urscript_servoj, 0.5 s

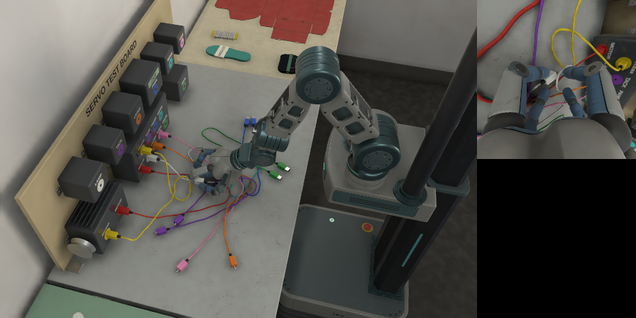R joints -86 76 32 134 11 -31 60, 532 186 851, 72 -4 -70, 45 -74 51, 43, tips 0 -31 157, 31 0 157, 0 31 157, -31 0 157. Torso joints 587. Base. Camera 223 992 1932, 15 -63 -76, -97 -24 1
servoj([-1.4995, 1.3347, 0.5630, 2.3341, 0.1864, -0.5362, 1.0395])
rq_move(187)
set_thumb([0.000, -0.031, 0.157])
set_index([0.031, 0.000, 0.157])
set_middle([0.000, 0.031, 0.157])
set_ring([-0.031, 0.000, 0.157])
set_torso([0.587])
set_base([0.000, 0.000, 0.0000])

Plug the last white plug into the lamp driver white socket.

servoj([-1.5612, 1.3671, 0.6290, 2.3517, 0.2611, -0.7052, 1.1154])
rq_move(185)
set_middle([0.000, 0.031, 0.158])
set_ring([-0.035, 0.000, 0.157])
set_base([0.000, 0.000, 0.0003])
